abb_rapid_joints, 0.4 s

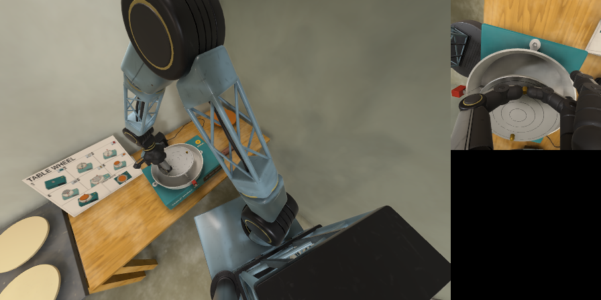R joints -26 28 11 118 -7 37 11, 507 322 912, -5 -1 -100, 86 50 -5, 6, tips 0 -18 157, 30 95 176, 0 12 160, -30 95 176. Torso joints 485. Camera 7 175 1626, 54 -23 -81, -40 -92 0
MoveAbsJ [-25.7,28.1,11.4,118.2,-6.8,37.1,11.2], vmax, fine, tool0;
g_MoveTo 6.2;
Set_thumb [0.0,-17.7,157.3];
Set_index [30.3,94.7,176.1];
Set_middle [0.0,11.7,159.5];
Set_ring [-30.3,94.9,176.1];
Set_torso [484.7];

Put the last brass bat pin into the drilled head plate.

MoveAbsJ [-25.7,28.3,11.3,118.4,-6.9,36.8,11.2], vmax, fine, tool0;
g_MoveTo 0.0;
Set_thumb [0.0,-15.7,156.3];
Set_index [30.3,95.6,176.3];
Set_middle [0.0,8.7,157.5];
Set_ring [-30.3,94.8,176.1];
